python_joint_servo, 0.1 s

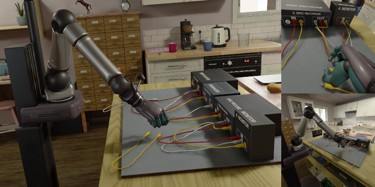R joints 60 38 20 101 54 17 -52, 519 -303 59, 22 35 -91, 80 -60 -4, 11, tips 17 29 106, 18 66 108, 6 43 74, -10 41 66, -21 39 60. Torso joints 706. Base. Camera 419 -1499 547, 3 96 -28, 100 -5 -8
arm.servo_j([1.055, 0.665, 0.345, 1.757, 0.947, 0.299, -0.907])
arm.gripper.move(0.011)
arm.move_thumb(0.017, 0.029, 0.106)
arm.move_index(0.018, 0.066, 0.108)
arm.move_middle(0.006, 0.043, 0.074)
arm.move_ring(-0.010, 0.041, 0.066)
arm.move_little(-0.021, 0.039, 0.060)
torso.move(0.706)
base.move(0.000, 0.000, 0.000)

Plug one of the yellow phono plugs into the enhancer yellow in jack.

arm.servo_j([1.178, 0.722, 0.376, 1.689, 0.928, 0.413, -1.043])
arm.move_middle(0.006, 0.043, 0.075)
